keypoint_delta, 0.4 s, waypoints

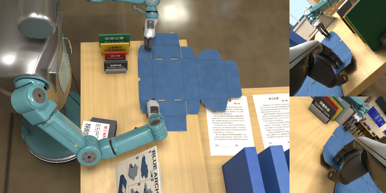R 116 1427 569, 0 98 21, 0 -21 98, 28, tips 15 26 124, 21 68 125, 4 68 125. L 104 1427 926, 0 98 -21, 0 21 98, 27, tips 15 -26 124, 21 -68 125, 4 -68 125. Base. Camera 1453, 6 91 41, 100 -6 0

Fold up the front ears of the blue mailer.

R499507523501501501501500501t500500500i500500500m500500500 L501507477500500503499498494t500500500i500500500m500500500 B500500500
